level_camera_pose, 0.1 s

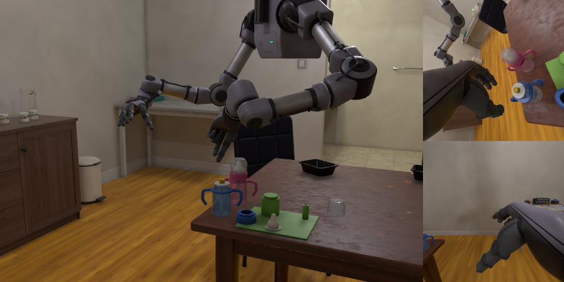R -276 242 1567, 32 68 -66, -62 -37 -69, 96, tips 15 -12 123, 26 105 124, 5 106 125, -16 106 122, -40 102 103. L 24 281 1197, -38 93 -1, 2 0 -100, 47, tips 15 -16 124, 23 -78 125, 5 -78 125, -11 -40 66, -27 -38 59. Base. Camera 475, 0 19 98, 100 0 0
R431561642532568434438463431096t500500500i500500500m500500500r500500500l500500500 L506570549462593499502500400047t500500500i500500500m500500500r500500500l500500500 B500500500

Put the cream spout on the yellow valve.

L506570549463593499502500400047m500501500 B500499534
